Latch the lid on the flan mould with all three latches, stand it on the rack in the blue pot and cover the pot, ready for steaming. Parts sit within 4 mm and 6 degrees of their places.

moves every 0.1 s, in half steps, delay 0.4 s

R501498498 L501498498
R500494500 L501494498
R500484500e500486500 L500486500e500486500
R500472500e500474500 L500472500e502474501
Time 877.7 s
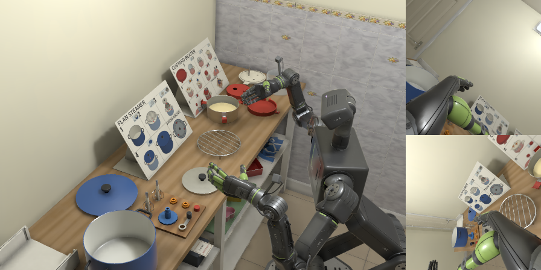C535 R561770703459490410416543533096t515488623i521606624m504606625r487607622l472604602e630834756 L524763567471500596593525528096t515512623i521394624m504394625r487393622l472396602e583843525

R501460498e500462500 L501460498e500462500
R501450498e500450503 L501450498e497452498
R501446498e499446504 L500446500e497448498
R501452498e500452500 L500452500e498454499
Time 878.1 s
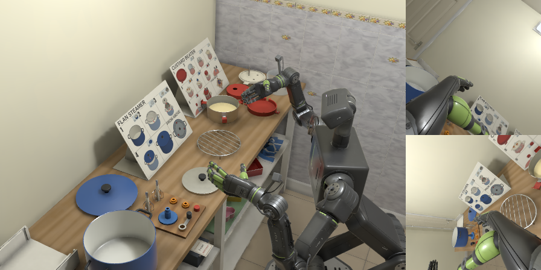C535 R561768703459490410416543533096t515488623i521606624m504606625r487607622l472604602e630833756 L524761567471500596593525528096t515512623i521394624m504394625r487393622l472396602e582842525

R500458500e500460500 L501458498e502460501
R500456500e500458500 L501456498e500458500
R501454498e500456500 L501454498e500456500
R503456500e500458500 L501456498e500458500
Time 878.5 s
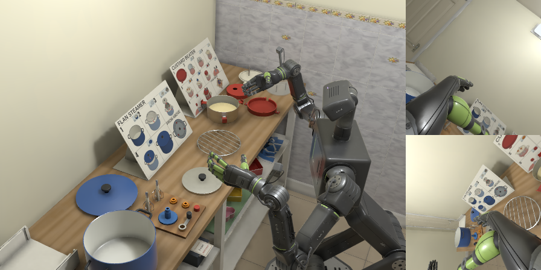C535 R561758703459490410416543534096t515488623i521606624m504606625r487607622l472604602e630822757 L524751567471500596593525528096t515512623i521394624m504394625r487393622l472396602e582832524

R503458500e500460500 L503458500e500460500
R501460498e500462500 L503460500e502462501
R501456498e500458500 L503458500e502460501
R501456498e500458500 L501456498e500458500
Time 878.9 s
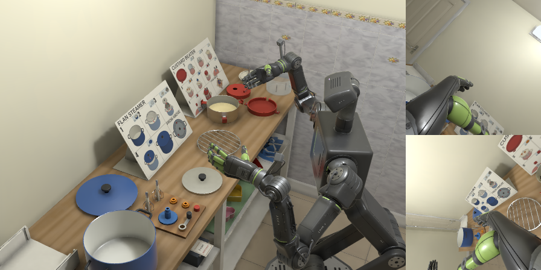C535 R561749703459490410416543533096t515488623i521606624m504606625r487607622l472604602e630813757 L524742567471500596593525528096t515512623i521394624m504394625r487393622l472396602e582823524

R503458500e498460499 L501458498e500460500
R503466500e498470496 L501466498e503468502
R503478500e501484493 L503480500e506480505
hold
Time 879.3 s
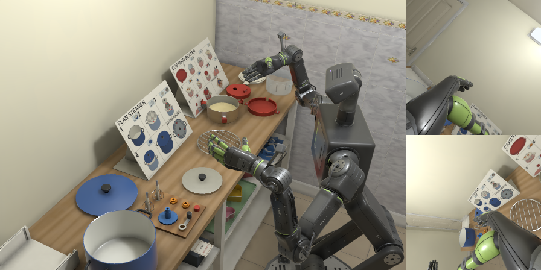C535 R561740703459490410416543533096t515488623i521606624m504606625r487607622l472604602e630804757 L524733567471500596593525528096t515512623i521394624m504394625r487393622l472396602e582814524

hold
hold
hold
hold
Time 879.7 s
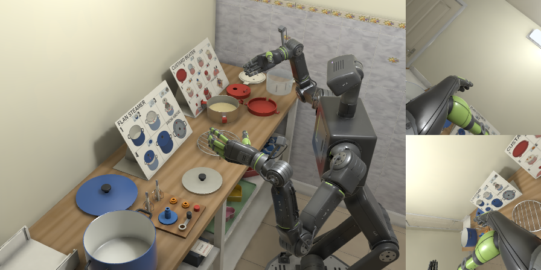C535 R561734704459490410416543533096t515488623i521606624m504606625r487607622l472604602e630798756 L524727567471500596593524528096t515512623i521394624m504394625r487393622l472396602e583807525

hold
Ri501500500r500495501
Rm501500500r500472499l501485506
Ri502500500m502500500r501440477l505454502
Rr502441452l507436478
Rr504465447l506452454
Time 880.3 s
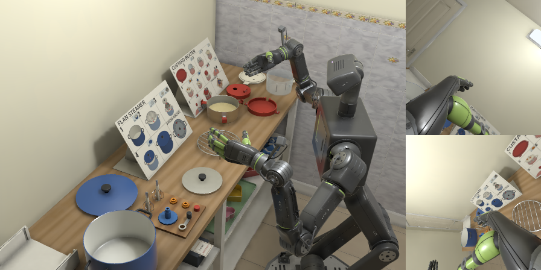C535 R561734704459490410416543533096t515488623i521606624m504606625r487607622l472604602e630798756 L524727567471500596593524528096t515512623i521394624m504394625r487393622l472396602e583807525

Rr502491466l504479458
Rl501499476
hold
R500502500502498501500t500509501i501488501m500491500r500500499l501501497
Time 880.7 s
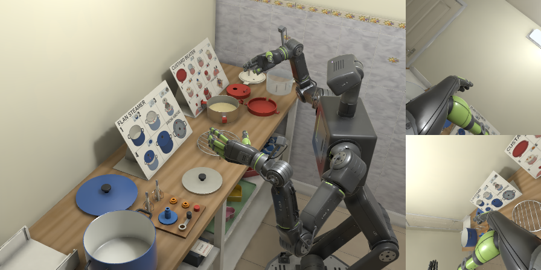C535 R561734704459490410416543533096t515488623i523605624m506606625r490543589l477547595e630798756 L524727567471500596593525528096t515512623i521394624m504394625r487393622l472396602e583807525

R496512502508494503500t500512501i501485501m500488500
R490526503515490507500t500513501i500487500m500488500
R485538506521484509500t500512500i500490500m500488500
R482546506524480511500t500506500i500495500m500490500
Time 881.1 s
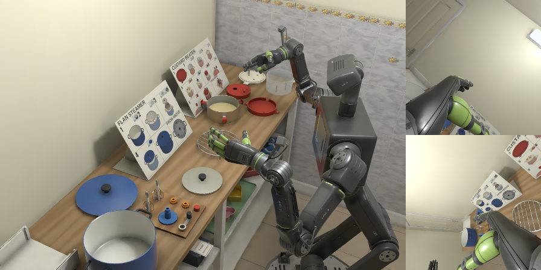C535 R561734704459490409416543533096t515488623i523605624m506606625r490540567l478539561e630798756 L524727567471500596593525528096t515512623i521394624m504394625r487393622l472396602e583807525

R481550508527478514500t500506500i500496500m500495500
R480552510529478515500t500502500i500499500m501500500
R480552510530478513500t500507500i500497500m500499500r500500498l500500499
R479552507529480512500t500501500i500499500m500499500r500500499
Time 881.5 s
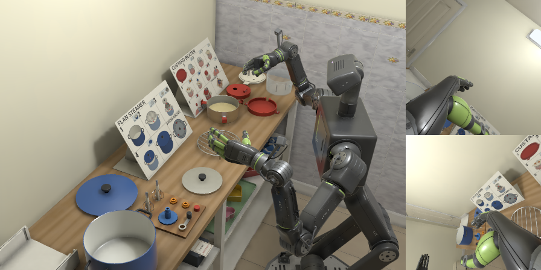C535 R559741705468499405411535530070t515504624i524588625m506590625r490540566l479539560e630801754 L524727567471500596593525528096t515512623i521394624m504394625r487393622l472396602e583807525

R479550507529480512500t500505500i500497500m500496500l500500499
R482550506530478513500t500499500i500501500m500498500r500500501l500500501
R482550506529478515500l500500501
R479552507529478515500
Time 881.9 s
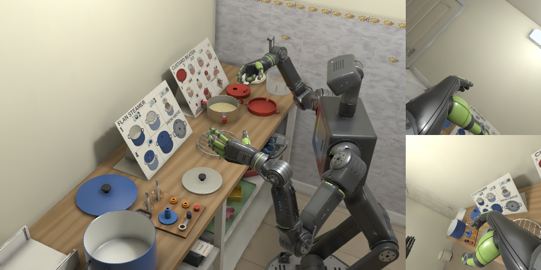C535 R554753707483517403404520521062t515509624i524585625m506587625r490540565l479539559e628806752 L524727567471500596593524528096t515512623i521394624m504394625r487393622l472396602e583807525

R479552507530478513500
R481550505530478513500
R481552505529480512500
R481552505527480514500
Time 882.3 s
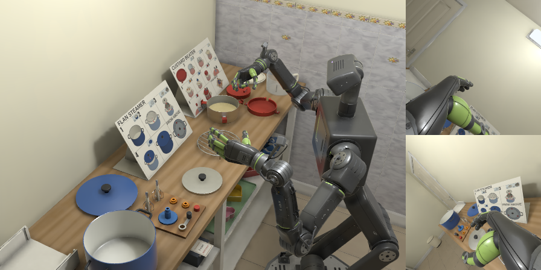C535 R550766709495536407401507508060t515509624i524585625m506585625r490540566l478539560e626807751 L524727567471500596593525528096t515512623i521394624m504394625r487393622l472396602e583807525

R481552505529478515500
R482550504530478513500
R482550504530478513500
R481552505529478515500
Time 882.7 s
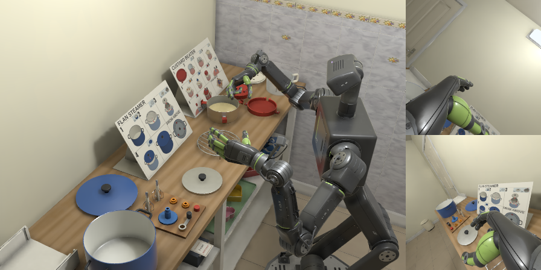C535 R545778711505555417400498493061t515509624i524585625m506585625r490540566l478539560e623806751 L524727567471500596593525528096t515512623i521394624m504394625r487393622l472396602e583807525

R481552505527480514500
R482552504527480514500
R483552502530478513500
R483552505530478513500
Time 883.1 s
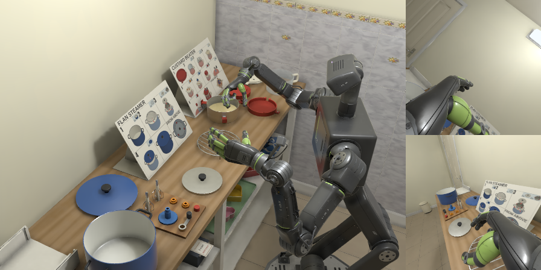C535 R541790712511572432404491475061t515509624i524585625m506585625r490540566l478539560e619805751 L524727567471500596593525528096t515512623i521394624m504394625r487393622l472396602e583807525

R483552505529478515500
R482552504527478514500
R483552502527478514500
R485554503529478515500
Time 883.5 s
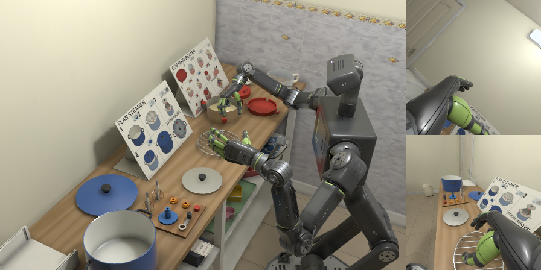C535 R536802714513586451410489458061t515509624i524585625m506585625r490540566l478539560e615805749 L524727567471500596593525528096t515512623i521394624m504394625r487393622l472396602e583807525

R483554505530480513500
R483552505529480512500
R485548503526480513500
R489542501523482513500
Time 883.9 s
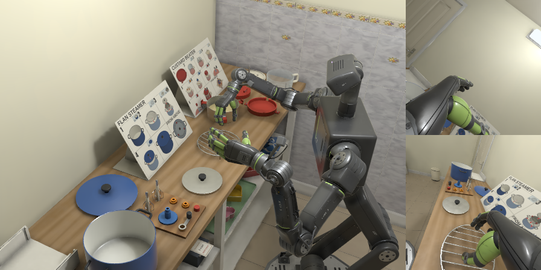C535 R532815716510595472420491441061t515509624i524585625m506585625r490540566l478539560e612806748 L524727567471500596593525528096t515512623i521394624m504394625r487393622l472396602e583807525

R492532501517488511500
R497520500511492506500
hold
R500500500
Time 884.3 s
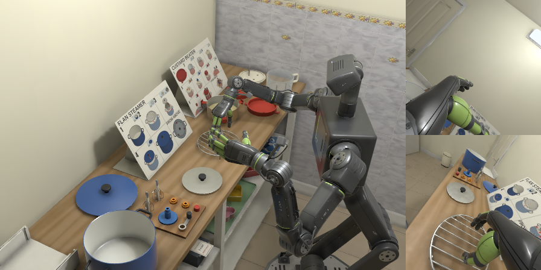C535 R528825718505599491429497430061t515509624i524585625m506585625r490540566l478539560e610807746 L524727567471500596593525528096t515512623i521394624m504394625r487393622l472396602e583807525

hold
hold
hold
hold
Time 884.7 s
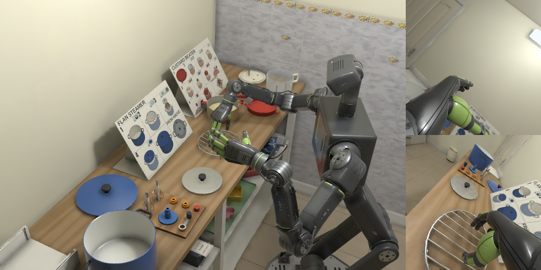C535 R527830719500600500433500425061t515509624i524585625m506585625r490540566l478539560e610808746 L524727567471500596593525528096t515512623i521394624m504394625r487393622l472396602e583807525

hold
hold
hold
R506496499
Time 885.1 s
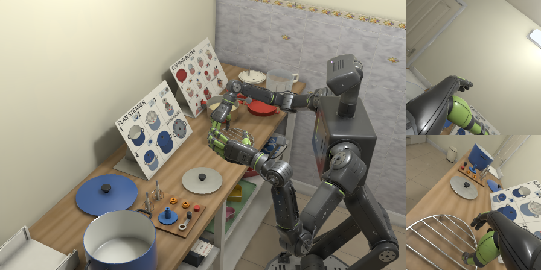C535 R526830719500600500433500425061t515509624i524585625m506585625r490540566l478539560e610808745 L524727567471500596593525528096t515512623i521394624m504394625r487393622l472396602e583807525

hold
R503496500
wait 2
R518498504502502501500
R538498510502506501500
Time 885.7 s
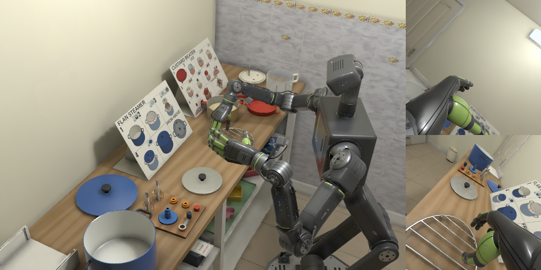C535 R527830719500600500433500425061t515509624i524585625m506585625r490540566l478539560e610808746 L524727567471500596593525528096t515512623i521394624m504394625r487393622l472396602e583807525

R559500516500510500500
R568506517500512500500
R548530510500508500500
R522552502500504500500
R504556498e514528485
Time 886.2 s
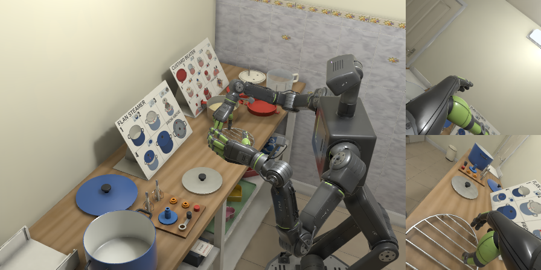C535 R530830719500600500432500427061t515509624i524585625m506585625r490540566l478539560e614808747 L524727567471500596593524528096t515512623i521394624m504394625r487393622l472396602e583807525

R501548498
R501534498
R503524500
R503510500
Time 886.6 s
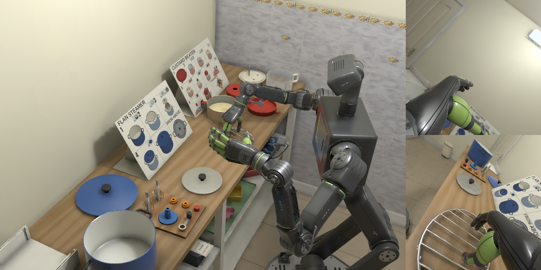C535 R540836722500600500428500431061t515509624i524585625m506585625r490540566l478539560e627808750 L525727567471500596593525528096t515512623i521394624m504394625r487393622l472396602e583807525

Rm500503500
hold
hold
L500498500
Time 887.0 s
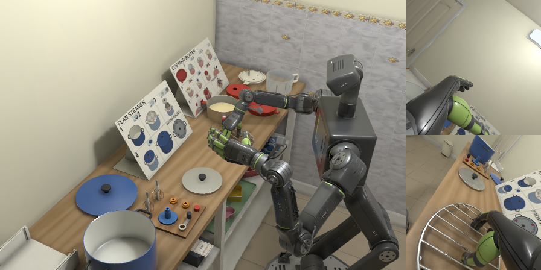C535 R540844722499600500427500431060t515509624i524585625m506583625r490540566l478539560e628812748 L524727567471500596593525528096t515512623i521394624m504394625r487393622l472396602e583807525

R502502497t500505500i500495500m500497501
Rm500496501
Rt500505500i500495500
Rt500499500i500495500m500495500
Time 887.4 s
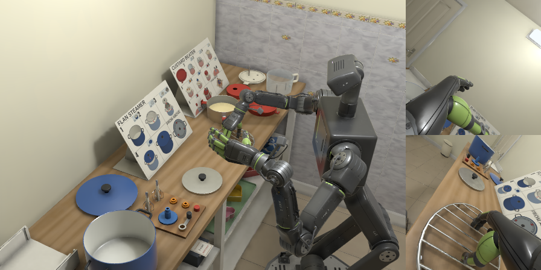C535 R540844722499600500427499431060t515509624i524585625m506583625r490540566l478539560e628812748 L524727567471500596593525528096t515512623i521394624m504394625r487393622l472396602e583807525

Ri500495500m500495500
Rt500501500i500499500m501500500
Rt500506500i500499500m500499500r500500499l501500499
Rt501511499i499497499m500498499r500500497l501500497
Rm500497499
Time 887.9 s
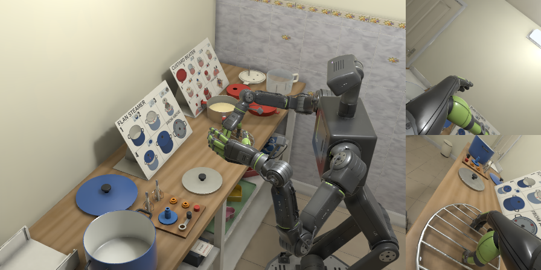C535 R539844721499600500427499431054t515511624i524580625m506580625r490540566l478539560e628812748 L524727567471500596593525528096t515512623i521394624m504394625r487393622l472396602e583807525

Ri499495499m500495499r500500497l501500497
R503502500r500500497l501500497
hold
Ri500495500r500500497l500500498
R503500500r500500497l500500498
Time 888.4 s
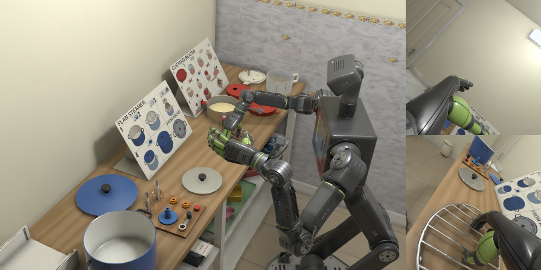C535 R539844721499600500427499431052t515512624i524580625m506580625r490540564l479539558e628812748 L524727567471500596593525528096t515512623i521394624m504394625r487393622l472396602e583807525

R502482497501502498500
R499462492t500509500r500501498l500501498
R486438479500506500500
R476422463500510500500
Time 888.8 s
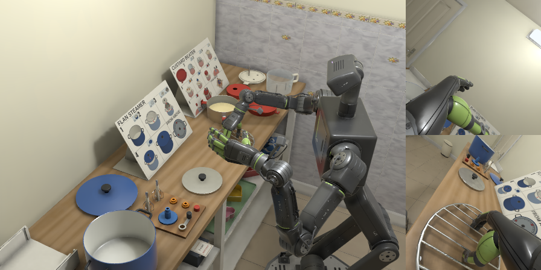C535 R539844722499600500427499431052t515513624i524580625m506580625r490540560l479539555e628812748 L524727567471500596593525528096t515512623i521394624m504394625r487393622l472396602e583807525

R463416453500514500500r500501499l500501499
R453418450500514500500
R444420451500514500500
R440422453500514500500t500509499r499501499l500501499
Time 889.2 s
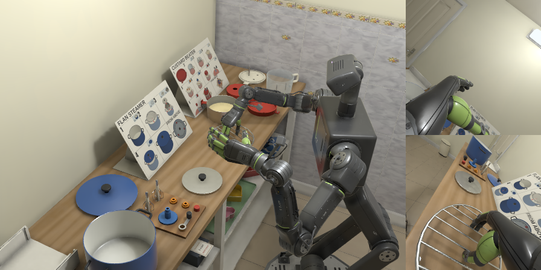C535 R538838720500600500426500433052t515512625i524579625m506579625r490540558l479540553e626810749 L524727567471500596593524528096t515512623i521394624m504394625r487393622l472396602e583807525

R436426455500512500500
R432428457499510502500
R430432460500508503500r500502499
R428432462502508501500
